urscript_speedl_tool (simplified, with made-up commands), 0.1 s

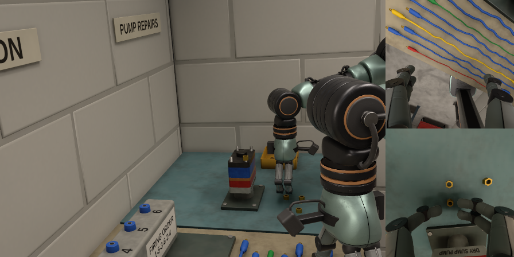R 210 494 1138, 0 100 0, -32 0 -95, 25, tips 0 -21 129, 12 21 130, -12 20 131. L 158 358 486, 0 100 0, -18 0 98, 126, tips 0 75 145, 12 -74 147, -12 -74 147. Base. Camera 521, -2 26 97, 100 8 0

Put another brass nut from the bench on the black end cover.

right: speedl(in_tool([0.000, 0.000, 0.000, 0.00, 0.00, 0.00]), a=5)
right: rq_move(206)
right: set_thumb([0.000, 0.000, 0.000])
right: set_index([0.000, 0.000, 0.000])
right: set_middle([0.000, 0.000, 0.000])
left: speedl(in_tool([0.000, 0.000, 0.000, 0.00, 0.00, 0.00]), a=5)
left: rq_move(0)
left: set_thumb([0.000, 0.000, 0.000])
left: set_index([0.000, 0.000, 0.000])
left: set_middle([0.000, 0.000, 0.000])
set_base([0.000, 0.000, 0.00])
